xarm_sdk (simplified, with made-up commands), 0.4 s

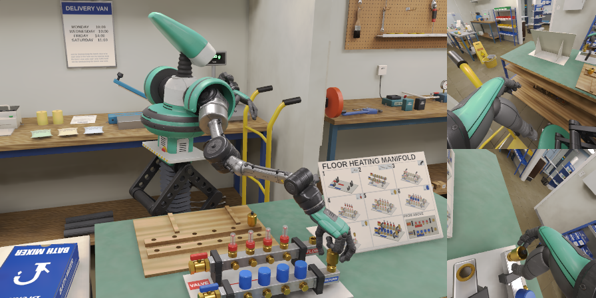R 11 -876 111, -1 0 -100, 52 -85 -1, 42, tips 15 18 125, 24 75 125, 6 75 125, -10 40 64, -22 39 58. L 336 22 263, -39 -38 -84, -66 75 -3, 96, tips 15 12 123, 21 -106 124, 4 -106 125, -13 -107 122, -28 -104 102. Base. Camera -765 -1533 724, 51 80 -31, 84 -54 1
right.set_servo_cartesian([11.4, -876.1, 110.8, -179.5, 0.4, 31.4])
right.set_gripper_position(369)
right.move_thumb(15.1, 18.2, 124.6)
right.move_index(23.9, 74.5, 125.1)
right.move_middle(6.2, 75.1, 125.2)
right.move_ring(-9.7, 40.0, 63.7)
right.move_little(-21.6, 39.4, 58.0)
left.set_servo_cartesian([335.6, 21.7, 263.3, -177.8, -32.5, -139.8])
left.set_gripper_position(850)
left.move_thumb(15.1, 12.0, 123.1)
left.move_index(21.1, -105.7, 124.2)
left.move_middle(4.0, -106.2, 125.3)
left.move_ring(-12.5, -106.9, 121.5)
left.move_little(-28.1, -104.4, 102.2)
base.move(0.0, 0.0, 0.0)

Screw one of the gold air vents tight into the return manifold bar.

right.set_servo_cartesian([12.6, -876.3, 110.7, -179.7, 0.2, 45.0])
right.set_gripper_position(370)
right.move_thumb(14.6, 18.0, 124.2)
right.move_index(23.9, 74.6, 125.1)
right.move_middle(6.2, 74.9, 124.9)
right.move_ring(-9.7, 40.1, 66.0)
right.move_little(-21.7, 39.3, 59.6)
left.set_servo_cartesian([335.8, 21.8, 263.3, -177.9, -32.5, -139.8])
